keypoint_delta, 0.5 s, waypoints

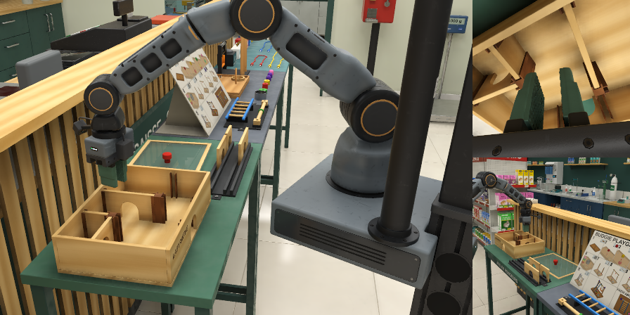R -261 462 910, 0 100 0, 44 0 90, 21. Base. Camera 600, 0 41 91, 100 -1 0

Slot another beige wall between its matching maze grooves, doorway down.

R595510641457499499544499502 B500500500
